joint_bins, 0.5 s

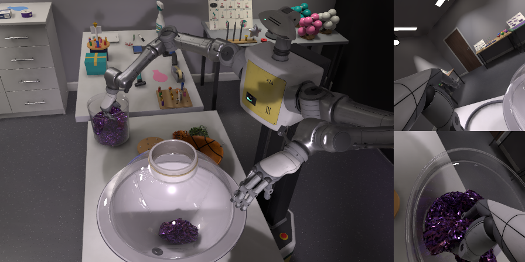R joints 32 84 -55 91 81 -53 10, 522 -612 98, -40 -9 -91, 91 10 -41, 9, tips 16 34 133, 25 61 135, 7 59 134, -11 59 132. L joints 80 108 -66 109 -97 43 -148, 596 433 507, 38 0 -93, -93 0 -38, 104, tips 9 10 133, 25 -112 135, 6 -113 135, -11 -113 131. Torso joints 761. Base. Camera 1103 822 1204, -49 -62 -62, -81 59 5

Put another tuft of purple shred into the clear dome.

143 149 141 143 147 102 127 0 127 119 132 129 132 130 128 129 129 128 127 128 128 128 128 128 128 128 128 255 128 128 128 128 128 128 128 128 128 128 128 128 128 128 128 128
